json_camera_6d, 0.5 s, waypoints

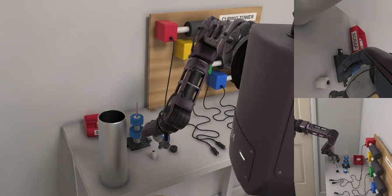R 23 159 986, 16 69 71, -88 -23 42, 34, tips 13 16 104, 20 63 105, 5 62 105, -9 33 55, -18 33 50. Base. Camera 642, 2 -89 -45
{"arm": {"position": [0.023, 0.159, 0.986], "rotation": [-0.453, 0.688, -0.568, -0.878, -0.232, 0.419], "gripper": 0.034, "thumb": [0.013, 0.016, 0.104], "index": [0.020, 0.063, 0.105], "middle": [0.005, 0.062, 0.105], "ring": [-0.009, 0.033, 0.055], "little": [-0.018, 0.033, 0.050]}, "base": [0.000, 0.000, 0.000]}

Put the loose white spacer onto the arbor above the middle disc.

{"arm": {"position": [0.023, 0.162, 0.989], "rotation": [-0.803, 0.271, -0.531, -0.596, -0.367, 0.714], "gripper": 0.034, "thumb": [0.013, 0.016, 0.104], "index": [0.020, 0.063, 0.105], "middle": [0.005, 0.063, 0.105], "ring": [-0.009, 0.034, 0.055], "little": [-0.018, 0.032, 0.050]}, "base": [0.000, 0.000, 0.000]}
